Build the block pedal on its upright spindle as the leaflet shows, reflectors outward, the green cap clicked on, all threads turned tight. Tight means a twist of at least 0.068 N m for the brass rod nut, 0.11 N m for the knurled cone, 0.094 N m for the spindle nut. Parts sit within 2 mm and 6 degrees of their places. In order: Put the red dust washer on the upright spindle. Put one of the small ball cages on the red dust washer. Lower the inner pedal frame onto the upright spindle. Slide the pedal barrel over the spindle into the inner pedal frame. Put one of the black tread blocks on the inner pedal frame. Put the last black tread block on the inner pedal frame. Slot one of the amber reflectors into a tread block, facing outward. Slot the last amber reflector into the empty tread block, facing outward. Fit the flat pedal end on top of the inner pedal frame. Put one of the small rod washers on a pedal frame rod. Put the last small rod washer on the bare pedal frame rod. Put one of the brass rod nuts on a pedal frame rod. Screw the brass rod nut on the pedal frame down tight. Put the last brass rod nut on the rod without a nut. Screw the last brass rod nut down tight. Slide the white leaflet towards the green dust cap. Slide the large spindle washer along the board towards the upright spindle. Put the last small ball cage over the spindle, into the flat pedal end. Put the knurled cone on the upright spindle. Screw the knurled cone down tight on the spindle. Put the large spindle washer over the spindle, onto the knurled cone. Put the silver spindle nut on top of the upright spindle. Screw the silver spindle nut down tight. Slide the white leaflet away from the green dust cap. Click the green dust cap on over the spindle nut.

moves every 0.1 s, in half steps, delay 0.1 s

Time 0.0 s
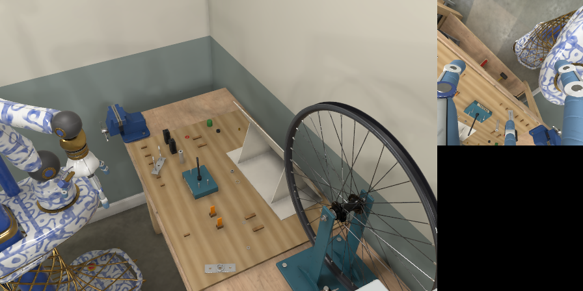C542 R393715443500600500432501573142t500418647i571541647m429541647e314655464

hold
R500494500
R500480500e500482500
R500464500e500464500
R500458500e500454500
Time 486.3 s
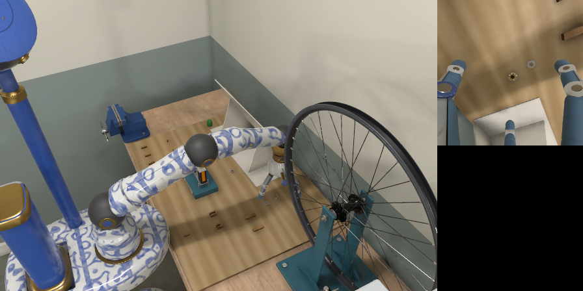C542 R542771493499600500412500548142t500421647i569540647m431540647e477684449

R496534500500534500500t500511499i491495499m509495499
R498536499499530497500t500508499i491495499m509495499
R498530499499524497500t500505500i491494500m509494500
R500516500t500505500i490494500m510494500
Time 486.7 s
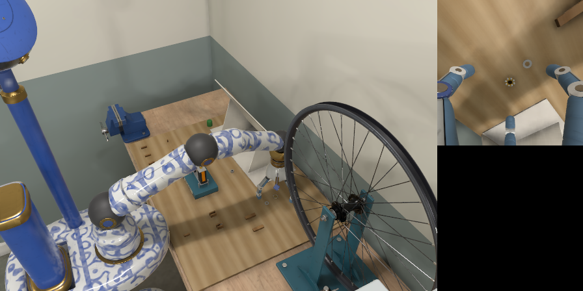C542 R541778493500600500426500567115t500434646i557533647m443533646e478685451

R500506500500504500500t500506500i489494500m511494500
Rt500507500i490494500m510494500
Rt500508500i490494500m510494500
Rt500508500i490494497m510494497
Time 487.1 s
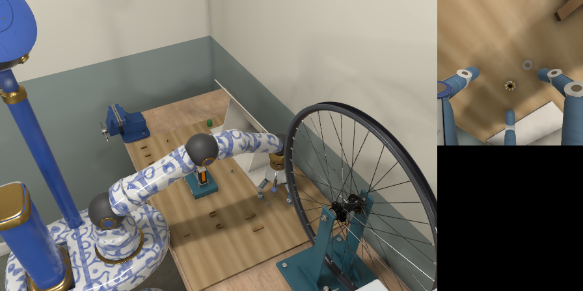C542 R541780493500600500428500570092t500441647i545526647m455526647e478686451

Rt500508500i490494493m510494493
Rt500508500i490494489m510494489
Rt500509500i489494489m511494489
Rt500512494i490494492m510494492
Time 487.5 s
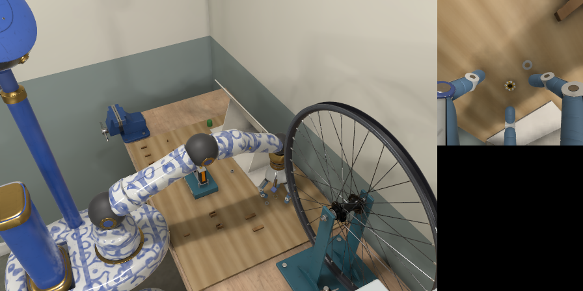C542 R541780493500600500428500569068t500450647i533519640m467519640e478686451

Rt500512490i491495496m509495496
Rt500512487i498499499m502499499
Rt500511491i497498500m503498500
Rt500509495i498499500m502499500
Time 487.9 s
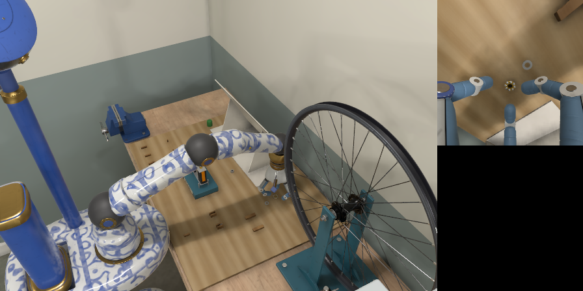C542 R541780493500600500428500569043t500465637i523513633m477513633e478686451

Rt500507499
Rt500498503i498499499m502499499
Rt500498501i493496496m507496496
Rt500498499i499500500m501500500
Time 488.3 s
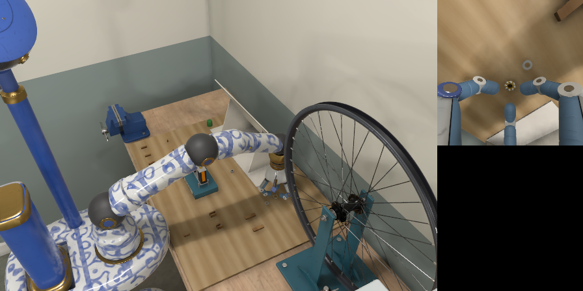C542 R541780493500600500428500569034t500473633i521512633m479512633e478686451

Rt500505498i501501501m499501501
hold
Ri502501501m498501501
hold
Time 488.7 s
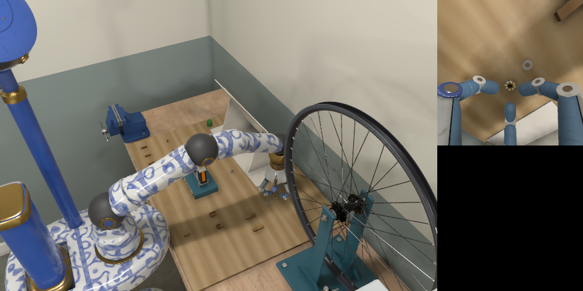C542 R541780493500600500428500569032t500475633i520512632m480512632e478686451

hold
R500500500
R499506502
R499510502
R500512500502500501500
R500510500
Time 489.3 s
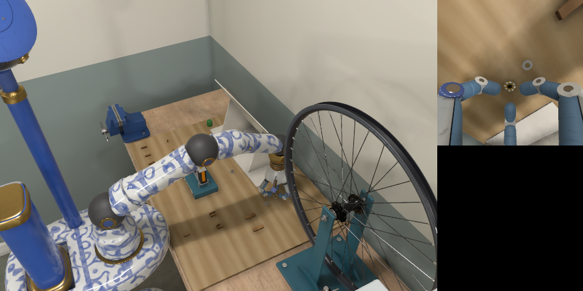C542 R541781493500600500428500569032t500476633i520512633m479512632e478687451

R502510501
R501512503
R500512500
R500510500
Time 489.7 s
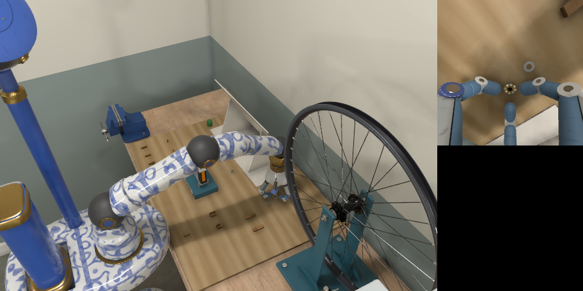C542 R541784493500600500428499569032t500476633i520512633m479512632e479688451

R500510500
R500512500
R500512500
R498510499
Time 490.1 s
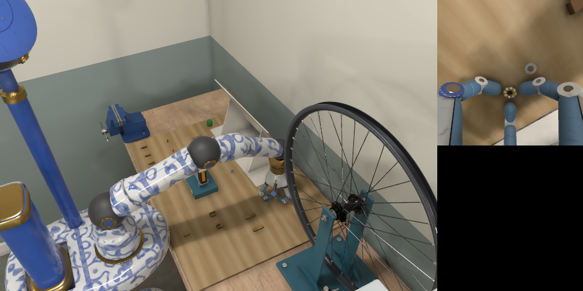C542 R541786493500600501428500569032t500476633i520512633m479512632e479689452

R500498500
R500498500
hold
hold
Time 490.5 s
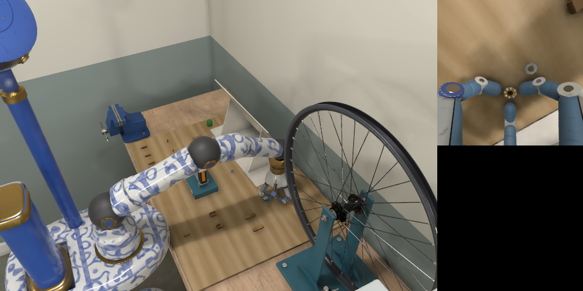C542 R541786493500600501428500569032t500476633i521512633m479512632e479689452

hold
hold
hold
Rt500505500i496497500m504498500
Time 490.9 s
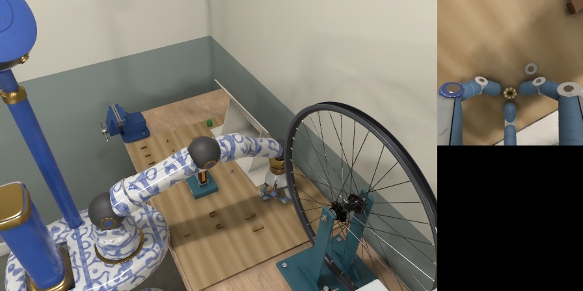C542 R541786493500600501428500569032t500476633i521512633m479512633e479689452

R498502499
Ri496497500m504497500
R500502500t500503500i496498500m504498500
Rt500503500i496498500m504498500
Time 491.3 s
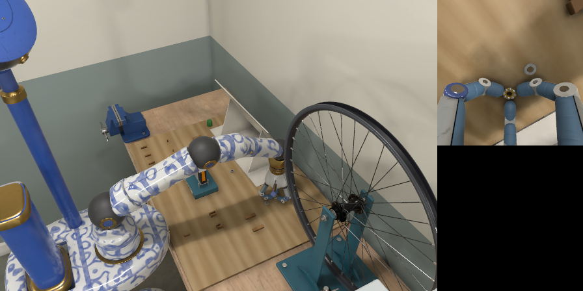C542 R541786493500600501428500569022t500481632i516509632m483510632e479689451

Rt500503500i496498500m504498500
Rt500503500i496498500m504498500
R500504500t500499500i499500500m500499500
Rt500501499i497498498m502498498
R500502500t500502498i496498497m504498497
hold
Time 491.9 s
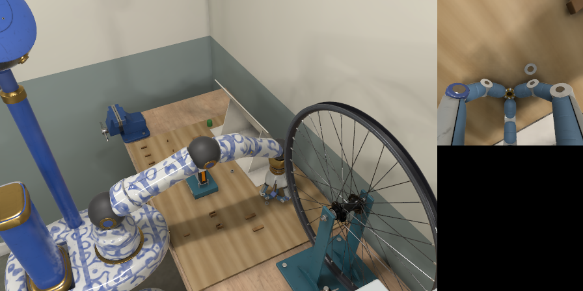C542 R541786493500600501428500569015t500483632i513507632m487508632e479689452

Rt500503499i496498498m504498498
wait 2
R498480499
R495456497
R482428491500496500500
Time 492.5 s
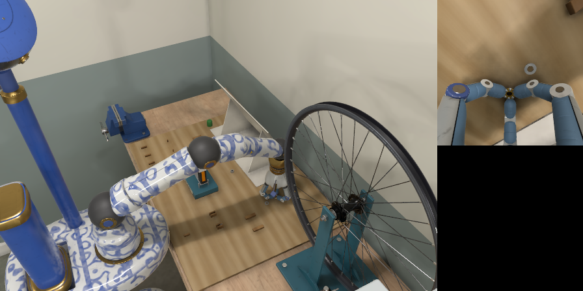C542 R541783493500600501428500569015t500484632i513507632m487508632e478686451

R466414482500494500500
R450408478499494502500
R440412477499494502500
R423424491499494502500
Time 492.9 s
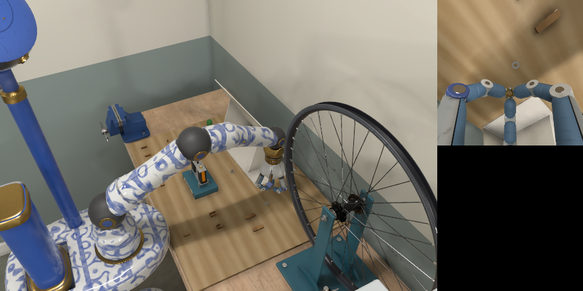C542 R534768490500600501426500567015t500484632i513507632m487508632e472674447

R411440510499494502500
R404458529499494502500
R402472541499494502500
R400478545499494502500
